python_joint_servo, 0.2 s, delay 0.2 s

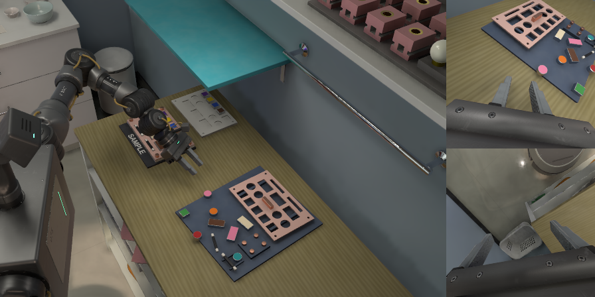R joints -17 134 21 114 -68 37 137, 416 -451 257, 0 0 -100, 0 100 0, 110. L joints 99 82 -117 124 -26 -11 -92, 500 380 62, 61 -39 -68, -54 -84 0, 36. Torso joints 622. Base. Camera 421 -803 1289, 10 71 -69, 99 -14 0
right.servo_j([-0.305, 2.343, 0.373, 1.988, -1.191, 0.639, 2.384])
right.gripper.move(0.110)
left.servo_j([1.725, 1.434, -2.046, 2.157, -0.458, -0.200, -1.601])
left.gripper.move(0.036)
torso.move(0.622)
base.move(0.000, 0.000, 0.000)

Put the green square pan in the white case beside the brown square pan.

right.servo_j([-0.306, 2.342, 0.377, 1.985, -1.196, 0.640, 2.382])
left.servo_j([1.755, 1.295, -2.146, 2.289, -0.392, -0.222, -1.663])
torso.move(0.621)
